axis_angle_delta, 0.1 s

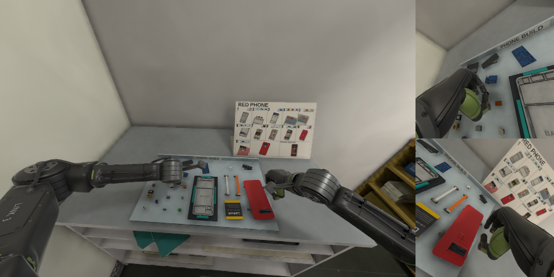R 425 -214 71, 1 1 -100, 99 14 1, 5, tips 17 33 106, 18 61 108, 6 44 75, -10 40 66, -21 39 60. L 476 161 29, 1 1 -100, -93 -37 -1, 0, tips 17 -35 106, 19 -54 108, 6 -44 68, -10 -41 61, -21 -40 55. Base. Camera 108 6 559, 79 6 -61, 7 -100 0

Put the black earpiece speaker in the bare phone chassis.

right position: 0.0 0.0 0.0; gripper: 0.5; thumb: 0.0 0.0 0.0; index: 0.0 0.0 0.0; middle: 0.0 0.0 0.0; little: 0.0 0.0 0.0
left position: 0.6 -3.5 0.9; rotation: 0.00 0.02 -1.00 5.6; thumb: 0.0 -0.2 -0.1; index: 0.0 0.2 -0.1; middle: 0.0 0.0 0.0; ring: 0.0 0.0 0.0; little: 0.0 0.0 0.0
base: 0.0 0.0 0.0
